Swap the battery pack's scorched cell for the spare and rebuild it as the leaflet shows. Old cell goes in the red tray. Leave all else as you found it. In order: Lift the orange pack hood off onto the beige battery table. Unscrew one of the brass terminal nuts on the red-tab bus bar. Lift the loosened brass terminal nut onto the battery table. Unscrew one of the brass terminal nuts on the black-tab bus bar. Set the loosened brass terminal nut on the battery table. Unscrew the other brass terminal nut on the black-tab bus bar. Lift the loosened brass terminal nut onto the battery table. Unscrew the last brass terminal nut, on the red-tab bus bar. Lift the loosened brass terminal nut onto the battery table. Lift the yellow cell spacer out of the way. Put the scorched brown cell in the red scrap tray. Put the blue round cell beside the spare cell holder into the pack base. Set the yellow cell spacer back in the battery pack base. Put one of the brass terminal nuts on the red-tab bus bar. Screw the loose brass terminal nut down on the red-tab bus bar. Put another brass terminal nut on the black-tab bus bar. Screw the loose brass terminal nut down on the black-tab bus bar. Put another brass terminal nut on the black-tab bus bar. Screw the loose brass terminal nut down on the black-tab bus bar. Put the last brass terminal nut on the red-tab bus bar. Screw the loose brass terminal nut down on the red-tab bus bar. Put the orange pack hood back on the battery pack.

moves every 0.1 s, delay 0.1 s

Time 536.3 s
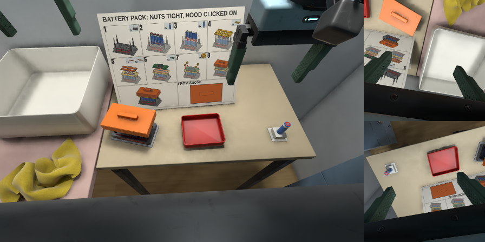C558 R536556306500600500400500495110e604535296 L435547329500600499400500496110e384525282 E497558

hold
hold
hold
hold
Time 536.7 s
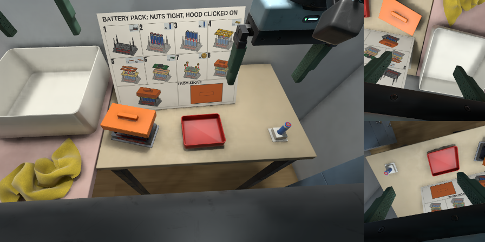C558 R536556306500600499400500495110e604535296 L435547329500600499400500496110e384525282 E497558

L490505499500500500469e492500494
R499501500500501500490e500499500 L477510497500500500460e483497484
R490504501500506500500e496494502 L464516496500500500460e474495474
R480508502500513500488e490488504 L455521495500500500460e472495468
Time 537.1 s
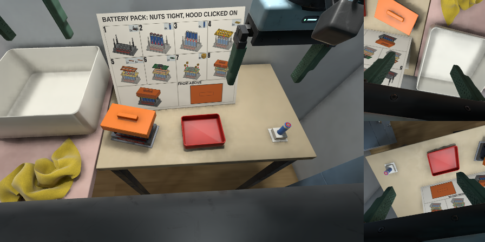C558 R535557306500600499400500496102e604535296 L430549329500600499400500496092e380525278 E497558

R466515505500523500500e482480507 L454521496500500500460e475495469
R456521507500531500489e472476510 L460519496500500499473e480502475
R452523508501534500500e464484513 L475512498e488504485
R451523508501535501489e458495514 L488506499
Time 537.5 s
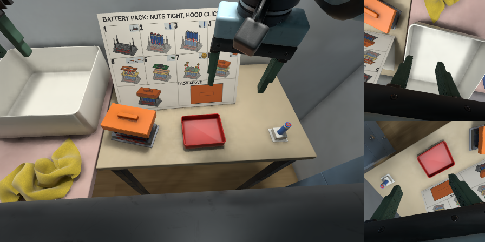C558 R522563308501600499404501528079e596527299 L412558327500600499400500496036e370524266 E497558

R450524507500536501500e457501513 L497502500500500501500
R450524507500535501490e456504511 L500500500
R450524507501535501500
R450524507501535501489
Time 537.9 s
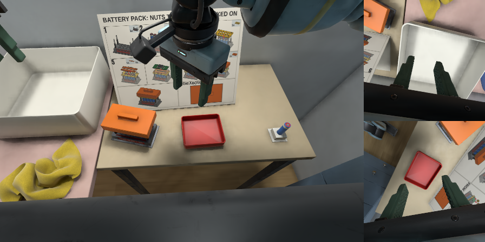C558 R501573312501600499431501573058e577527305 L409560327500600499400500496036e368525264 E497558

R449523507501535501500
R450524507500535501489
R450524507501535501500
R451523507501534501500
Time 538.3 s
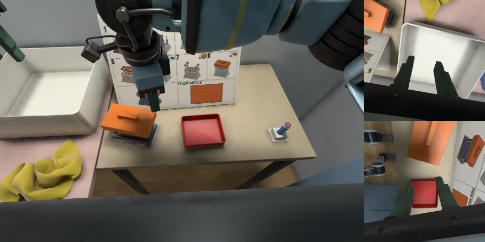C558 R479584315501600499477501597036e556530306 L409560327500600499400500496036e368525264 E497558

R460518506501528501500
R472513504500520501500
R485507502500511501500
hold
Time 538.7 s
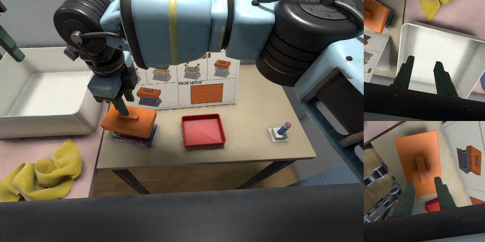C558 R462592317501600500519500598036e538535303 L409560327500600499400500496036e368525264 E497558

hold
R500500500
R499501500
R499506499
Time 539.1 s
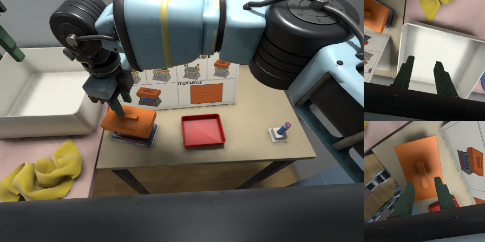C558 R461592317500600500522500598036e537535303 L409560327500600499400500496036e368525264 E497558

R499513499
R500519499
R500521499500499500500
R500518499
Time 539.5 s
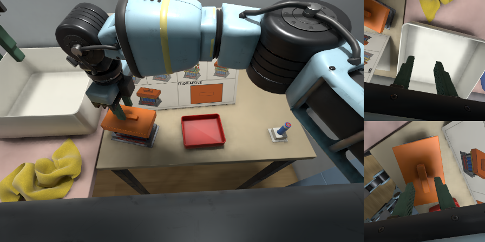C558 R460597317500600500522500598036e536538303 L409560327500600499400500496036e368525264 E497558

R500512500500500500472
R499506500
hold
R500500500
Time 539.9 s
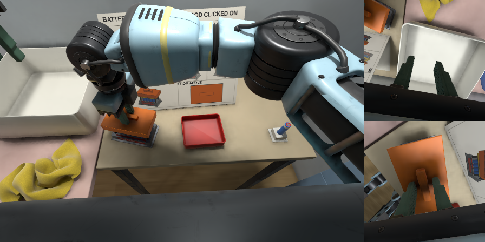C558 R460603317500600499521500598022e536541303 L409560327500600499400500496036e368525264 E497558

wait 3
R500498500
R500496500
R500493500
R500492499
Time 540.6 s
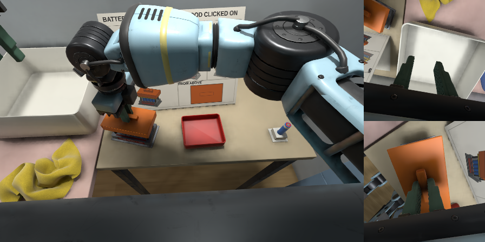C558 R460603317500600500521500598013e536541303 L409560327500600499400500496036e368525264 E497558

hold
R500499500
hold
hold
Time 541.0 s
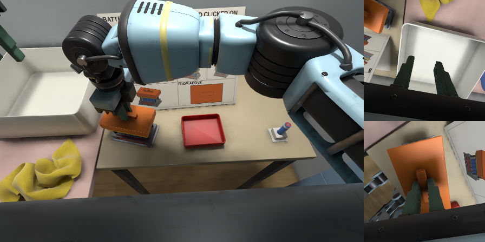C558 R460601317500600500521500598013e536540303 L409560327500600499400500496036e368525264 E497558

R501491500
R504483500500501500500
R517482501500507500500
R532486502500513500500
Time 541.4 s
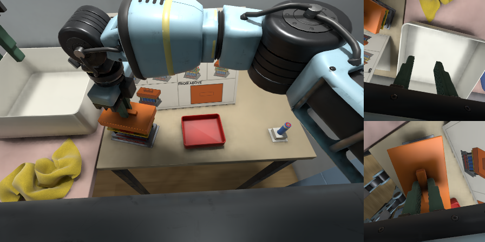C558 R462596317500600500523500597013e537538303 L409560327500600499400500496036e368525264 E497558

R546491503500519500500
R554496504500522500500
R558500504499524500500e557496504
R559501503499524500500e558494499
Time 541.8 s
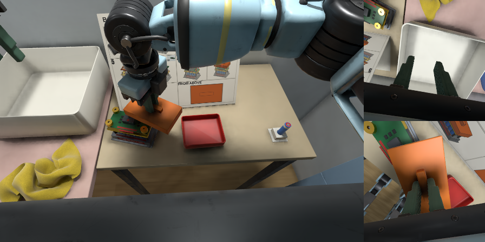C558 R482593318500600501550500586013e556535307 L409560327500600499400500496036e368525264 E497558

R559500503499524500500e557496495
R559499504500524500500
R559501503500525499500
R558500504500524499500
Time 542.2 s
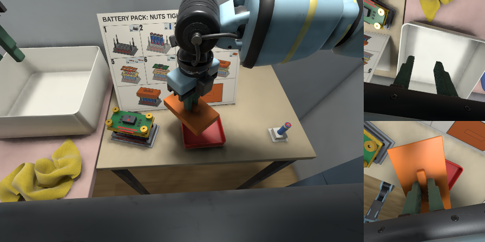C558 R508593320499600500578500562013e581533305 L409560327500600499400500496036e368525264 E497558

R559500504499524500500
R559500504499524500500
R558500503499524500500e547500473
R555503503500523500500e542501472
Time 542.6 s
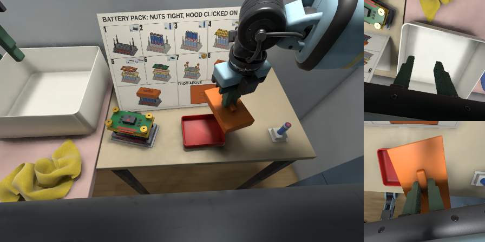C558 R534593321500600500595500530013e604534296 L409560327500600499400500496036e368525264 E497558

R544513502500518500500e531506477
R530526502500512499500e519510485
R515540502500506499500
R505548501
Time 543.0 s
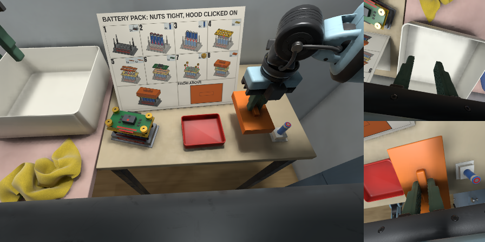C558 R550601322500600500600500506013e618536286 L409560327500600499400500496036e368525264 E497558

R501545500
R500534500
R500521500
R499510500
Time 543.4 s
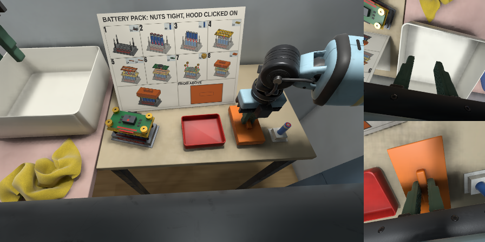C558 R551619322500600500600500506013e617545286 L409560327500600499400500496036e368525264 E497558

hold
hold
hold
R500500500500500500516
hold
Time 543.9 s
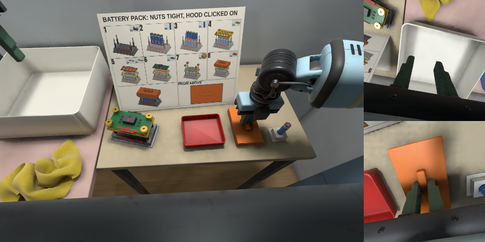C558 R551620322500600500600500506013e617546286 L409560327500600499400500496036e368525264 E497558

hold
hold
R500498500501500500507 L505503498500503500500
R500494500 L515510496500508500500
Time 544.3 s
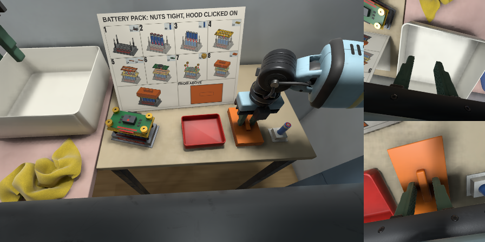C558 R551620322500600499600500506029e617546286 L409560327500600499400500496036e368525264 E497558

R500483500 L528518493500514500503
R500469500e504483498 L540525489500521500500
R500459500 L546529487500525500496
R500455500 L548531486500526500500
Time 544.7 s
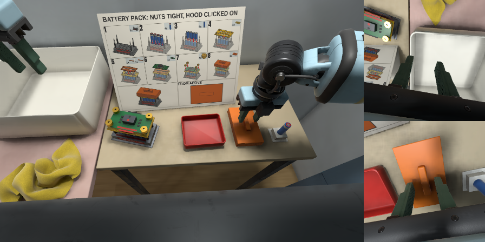C558 R551612322500600501600500506036e618542286 L420567324500600499401500516039e370527267 E497558

R500462500 L549531487500526499500e514507519
R500479500 L548531487500525499500
R500493500 L548530487500525500500
L548530487500526500500
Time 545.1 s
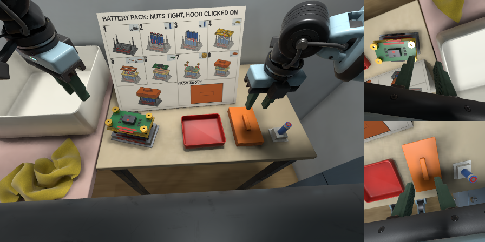C558 R551597322500600501600500506036e619536285 L441580317500600499415500553034e376530275 E497558

R500500500 L548531486500526500500
L548531486500525500503e531511525
L543527488500522499500
L533520491501517499495
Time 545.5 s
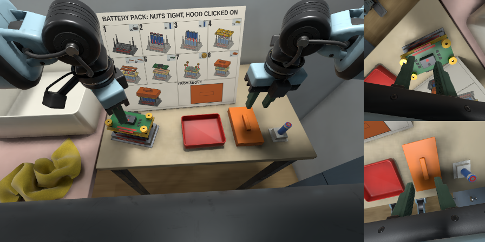C558 R551596322501600500600499506036e618535285 L462594311499600499442500581037e389536287 E497558

L520513494501511500500
L508505498500505500500
L501501500
hold
